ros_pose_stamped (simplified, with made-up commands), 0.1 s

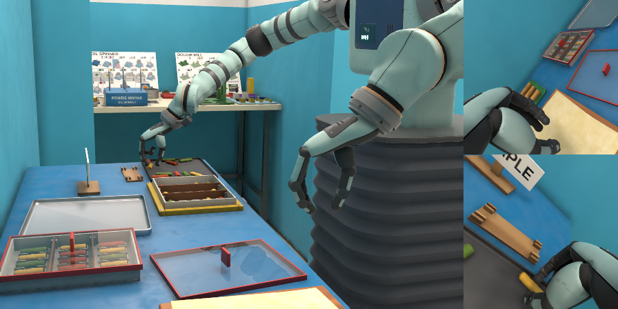R 496 -420 821, 0 0 -100, 98 -21 0, 7, tips 12 25 105, 13 54 105, 5 36 62. L 387 429 964, 0 0 -100, -98 17 0, 22, tips 13 -22 105, 17 -56 105, 3 -57 105. Base. Camera 673 1021 1166, -26 -94 -22, -96 26 2
right_pose: {position: {x: 0.4964, y: -0.4202, z: 0.8211}, orientation: {x: -0.777, y: -0.630, z: -0.001, w: 0.000}}
right_gripper: {position: 0.0074}
right_thumb: {thumb_x: 0.0123, thumb_y: 0.0250, thumb_z: 0.1045}
right_index: {index_x: 0.0129, index_y: 0.0535, index_z: 0.1050}
right_middle: {middle_x: 0.0054, middle_y: 0.0364, middle_z: 0.0623}
left_pose: {position: {x: 0.3875, y: 0.4293, z: 0.9635}, orientation: {x: 0.643, y: -0.766, z: 0.001, w: 0.002}}
left_gripper: {position: 0.0216}
left_thumb: {thumb_x: 0.0128, thumb_y: -0.0222, thumb_z: 0.1046}
left_index: {index_x: 0.0175, index_y: -0.0561, index_z: 0.1055}
left_middle: {middle_x: 0.0035, middle_y: -0.0567, middle_z: 0.1054}
base: {forward: 0.0000, left: 0.0000, turn_left: 0.000}

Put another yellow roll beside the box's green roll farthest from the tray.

right_pose: {position: {x: 0.4944, y: -0.4201, z: 0.8206}, orientation: {x: -0.777, y: -0.630, z: -0.001, w: 0.000}}
right_gripper: {position: 0.0068}
right_thumb: {thumb_x: 0.0124, thumb_y: 0.0244, thumb_z: 0.1045}
right_index: {index_x: 0.0122, index_y: 0.0535, index_z: 0.1050}
right_middle: {middle_x: 0.0054, middle_y: 0.0363, middle_z: 0.0623}
left_pose: {position: {x: 0.3874, y: 0.4293, z: 0.9636}, orientation: {x: 0.643, y: -0.766, z: 0.001, w: 0.001}}
left_gripper: {position: 0.0222}
left_thumb: {thumb_x: 0.0128, thumb_y: -0.0217, thumb_z: 0.1049}
left_index: {index_x: 0.0175, index_y: -0.0562, index_z: 0.1055}
left_middle: {middle_x: 0.0035, middle_y: -0.0571, middle_z: 0.1053}
base: {forward: 0.0000, left: -0.0001, turn_left: 0.000}
